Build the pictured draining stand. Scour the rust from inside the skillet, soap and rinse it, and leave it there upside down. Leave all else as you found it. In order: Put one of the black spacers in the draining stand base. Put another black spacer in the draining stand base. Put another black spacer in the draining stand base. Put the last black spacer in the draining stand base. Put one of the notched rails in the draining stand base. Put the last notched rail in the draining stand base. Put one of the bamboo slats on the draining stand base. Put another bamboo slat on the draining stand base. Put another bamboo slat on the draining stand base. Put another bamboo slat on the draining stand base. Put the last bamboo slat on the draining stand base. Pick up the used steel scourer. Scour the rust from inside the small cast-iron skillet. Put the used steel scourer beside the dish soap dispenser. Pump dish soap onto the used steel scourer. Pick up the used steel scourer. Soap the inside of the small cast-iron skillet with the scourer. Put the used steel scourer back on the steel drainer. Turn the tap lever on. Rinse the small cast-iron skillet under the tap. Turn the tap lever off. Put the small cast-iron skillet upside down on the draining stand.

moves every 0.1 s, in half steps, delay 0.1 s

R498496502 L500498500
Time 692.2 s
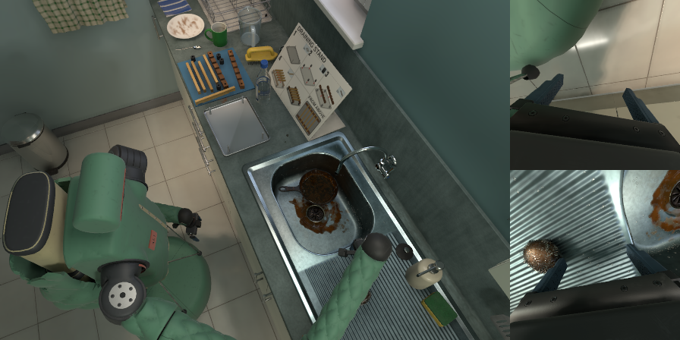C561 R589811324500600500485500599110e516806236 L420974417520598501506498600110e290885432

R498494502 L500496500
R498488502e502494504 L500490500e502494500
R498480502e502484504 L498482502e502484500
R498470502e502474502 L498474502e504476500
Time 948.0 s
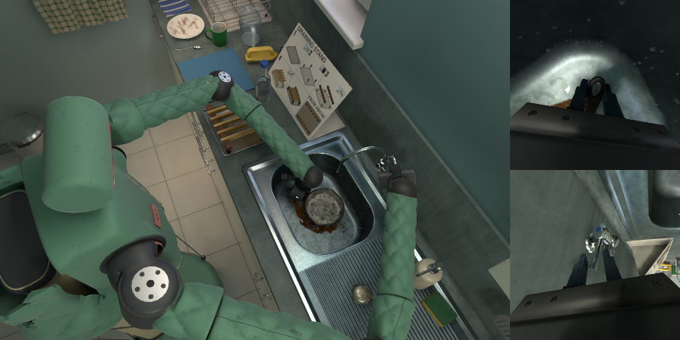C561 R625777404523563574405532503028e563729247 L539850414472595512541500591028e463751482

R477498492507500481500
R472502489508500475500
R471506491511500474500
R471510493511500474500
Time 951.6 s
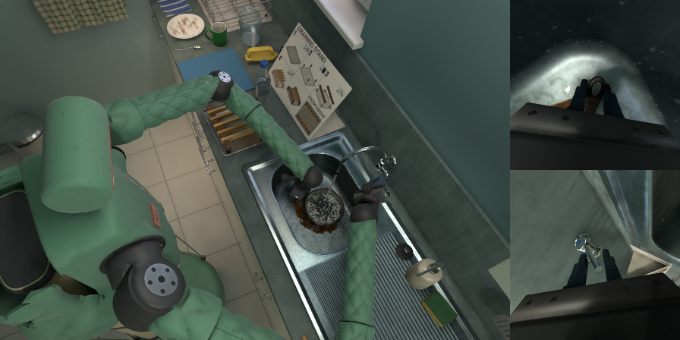C561 R614787400546532583430570512028e549759234 L539850414472595512541500591028e463751482

hold
hold
hold
hold
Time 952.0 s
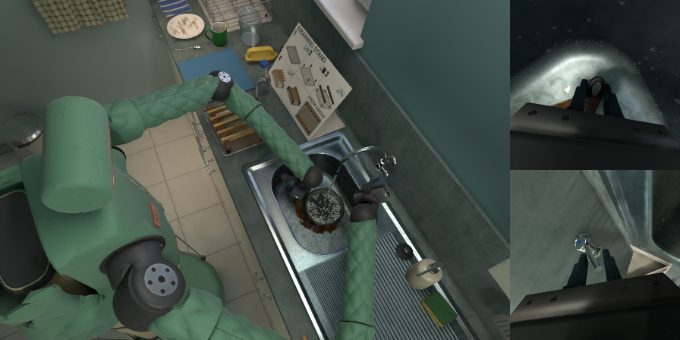C561 R614787400546532583430570512028e549759234 L539850414472595512541500591028e463751482

hold
hold
hold
hold
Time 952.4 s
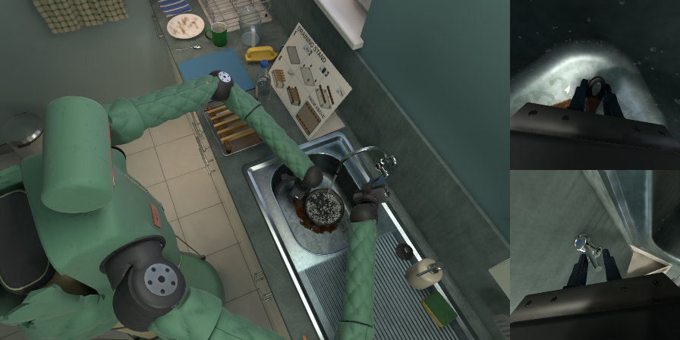C561 R614787400546532583430570512028e549759234 L539850414472595512541500591028e463751482

hold
hold
hold
hold
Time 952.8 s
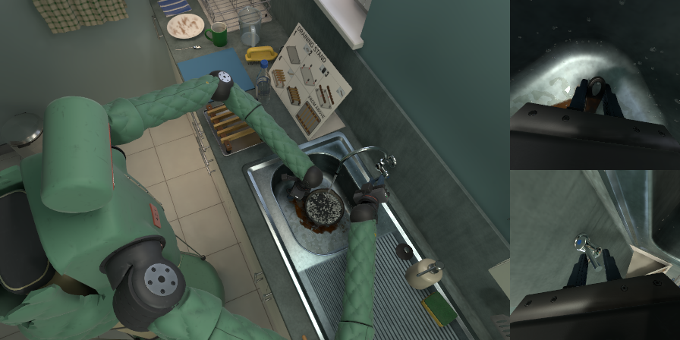C561 R614787400546532583430570512028e549759234 L539850414472595512541500591028e463751482

hold
hold
hold
hold
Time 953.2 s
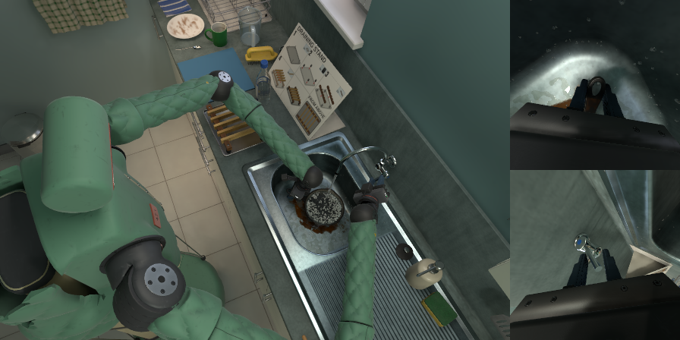C561 R614787400546532583430570512028e549759234 L539850414472595512541500591028e463751482

hold
hold
hold
hold
